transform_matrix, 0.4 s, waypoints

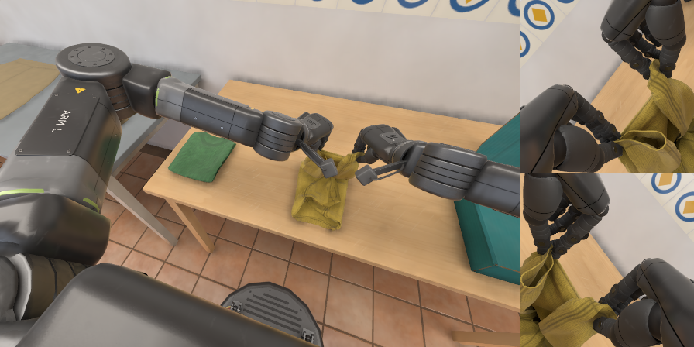R 493 -101 173, 34 7 -94, 83 45 33, 0, tips 16 39 125, 23 52 126, 5 50 126, -13 47 121, -28 49 109. L 489 9 172, 34 -7 -94, -83 46 -33, 0, tips 17 -40 125, 23 -51 126, 9 -51 127, -13 -47 122, -28 -49 109. Base. Head 18 51. Camera 87 23 567, 56 20 -80, 32 -95 -2
right matrix: -0.444 0.828 0.341 0.493 0.890 0.451 0.065 -0.101 -0.100 0.333 -0.938 0.173; gripper: 0.000; thumb: 0.016 0.039 0.125; index: 0.023 0.052 0.126; middle: 0.005 0.050 0.126; ring: -0.013 0.047 0.121; little: -0.028 0.049 0.109
left matrix: -0.450 -0.826 0.339 0.489 -0.888 0.455 -0.070 0.009 -0.096 -0.333 -0.938 0.172; gripper: 0.000; thumb: 0.017 -0.040 0.125; index: 0.023 -0.051 0.126; middle: 0.009 -0.051 0.127; ring: -0.013 -0.047 0.122; little: -0.028 -0.049 0.109
base: 0.000 0.000 0.000
head: 0.322 0.888

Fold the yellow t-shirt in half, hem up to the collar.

right matrix: -0.421 0.825 0.378 0.474 0.902 0.424 0.079 -0.100 -0.095 0.374 -0.923 0.163; thumb: 0.019 0.072 0.108; index: 0.018 0.031 0.117; middle: 0.005 0.041 0.120; ring: -0.013 0.046 0.121
left matrix: -0.427 -0.822 0.376 0.469 -0.899 0.430 -0.079 0.010 -0.097 -0.372 -0.923 0.162; thumb: 0.019 -0.074 0.108; index: 0.019 -0.032 0.117; middle: 0.005 -0.038 0.120; ring: -0.013 -0.048 0.122; little: -0.028 -0.050 0.109
